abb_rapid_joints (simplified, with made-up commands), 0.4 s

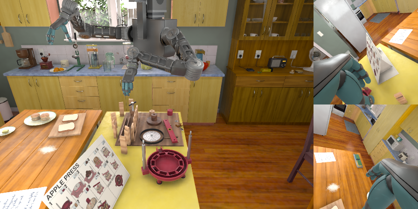R joints 92 43 -63 97 -115 94 -133, 602 -198 1525, 0 0 -100, 100 0 0, 96, tips 15 -12 123, 21 106 124, 4 106 125, -13 107 122. L joints 45 55 -54 131 31 -104 87, 465 239 1269, 0 0 -100, -86 -51 0, 27, tips 15 -25 124, 24 -67 125, 6 -67 125, -10 -40 66. Torso joints 737. Base. Camera 1124 1054 1692, -67 -60 -44, -67 74 0
T_ROB_R: MoveAbsJ [91.8,43.0,-62.9,96.5,-114.6,94.0,-133.4], v10, fine, tool0;
T_ROB_R: g_MoveTo 96.0;
T_ROB_R: Set_thumb [14.9,-12.0,123.1];
T_ROB_R: Set_index [21.1,105.6,124.2];
T_ROB_R: Set_middle [3.9,106.3,125.3];
T_ROB_R: Set_ring [-12.5,106.7,121.6];
T_ROB_L: MoveAbsJ [44.7,55.1,-54.2,130.7,31.1,-103.8,87.3], v10, fine, tool0;
T_ROB_L: g_MoveTo 26.7;
T_ROB_L: Set_thumb [15.1,-25.4,123.7];
T_ROB_L: Set_index [23.5,-67.1,125.4];
T_ROB_L: Set_middle [6.0,-67.2,125.0];
T_ROB_L: Set_ring [-9.7,-39.9,65.6];
Set_torso [737.4];
Set_base [0.0,0.0,0.0];

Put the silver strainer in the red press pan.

T_ROB_R: MoveAbsJ [91.7,43.1,-62.9,96.6,-114.7,93.9,-133.4], v10, fine, tool0;
T_ROB_L: MoveAbsJ [35.8,54.7,-61.2,131.2,20.1,-104.9,101.5], v300, fine, tool0;
T_ROB_L: g_MoveTo 27.4;
T_ROB_L: Set_thumb [15.2,-25.3,124.2];
T_ROB_L: Set_index [23.4,-67.2,125.2];
T_ROB_L: Set_middle [6.0,-67.2,124.9];
T_ROB_L: Set_ring [-9.2,-39.9,65.9];
Set_torso [738.5];
